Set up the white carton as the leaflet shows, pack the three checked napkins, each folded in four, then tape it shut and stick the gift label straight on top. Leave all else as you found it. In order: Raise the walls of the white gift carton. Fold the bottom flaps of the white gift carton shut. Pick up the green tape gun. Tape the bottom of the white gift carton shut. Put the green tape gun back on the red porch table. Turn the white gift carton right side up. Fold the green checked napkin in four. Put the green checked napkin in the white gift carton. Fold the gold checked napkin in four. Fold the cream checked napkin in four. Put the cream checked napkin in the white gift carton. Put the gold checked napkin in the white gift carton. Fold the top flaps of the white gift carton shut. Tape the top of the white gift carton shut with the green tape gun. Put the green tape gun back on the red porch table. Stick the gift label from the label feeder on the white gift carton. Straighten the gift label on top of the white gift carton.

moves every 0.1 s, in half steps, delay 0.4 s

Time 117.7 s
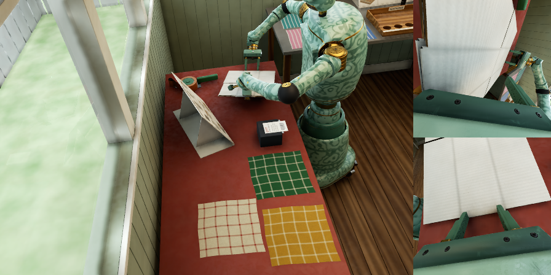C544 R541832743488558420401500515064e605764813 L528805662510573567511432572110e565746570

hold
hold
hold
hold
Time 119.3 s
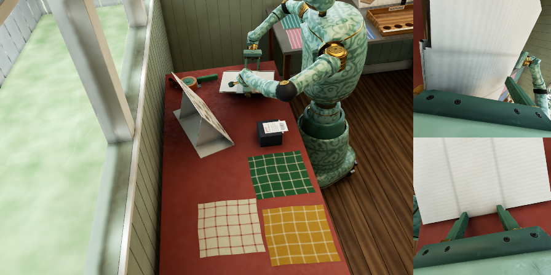C544 R541832742488558419401500515064e605764813 L529803667510573568510432572110e563745573

L502492515
L502492515
L504492514
L504492516
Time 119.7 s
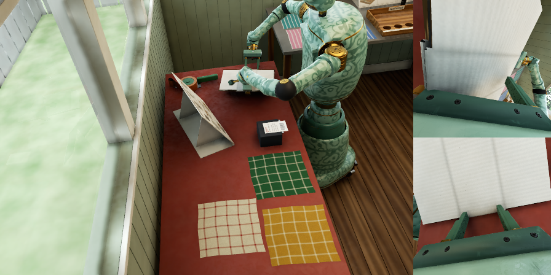C544 R541832743488558419401500515064e605764813 L529801669510573567510432573110e563743573

L504492516
L504492516
L502494515
L503494513e496494505
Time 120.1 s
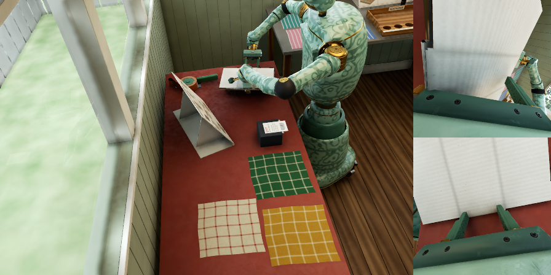C544 R541832743488558419401500515064e605764813 L529799670510573567510432573110e562742574

L504494516
L504494516
L504494516
L503496513
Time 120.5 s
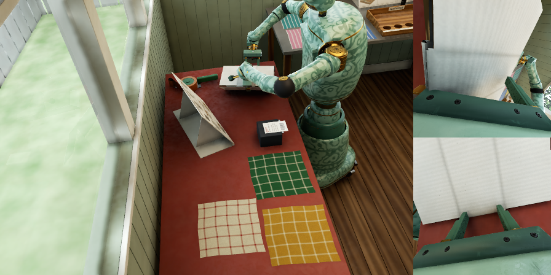C544 R541832743488558419401500515064e605764813 L529797672510573567510432573110e562741575

hold
hold
hold
hold
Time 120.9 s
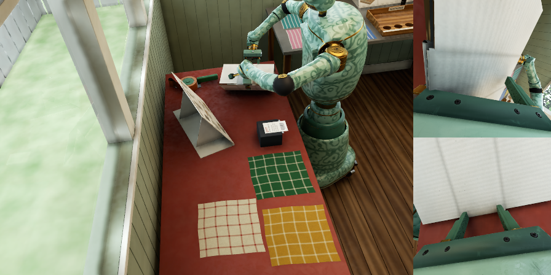C544 R541832743488558419401500515064e605764813 L530795674510573567510432573110e561739576

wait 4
L502512501
L500520494
L500524492
L500524494
L500524494
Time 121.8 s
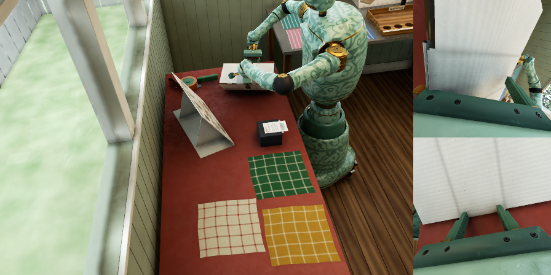C544 R541832743488558420401500515064e605764813 L530794674510573567510432573110e561738576

L500524494
L499524496
L499526496
L500526494
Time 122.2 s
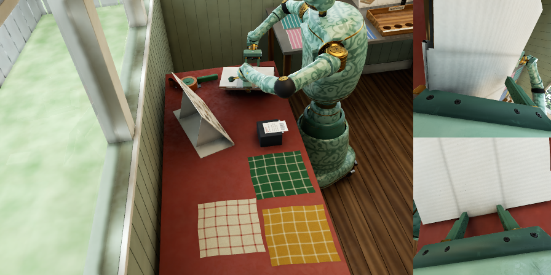C544 R541832743488558420401500515064e605764813 L529799670510573567511432573109e562741575

L500526494
L500528492
L500526494
L502516499
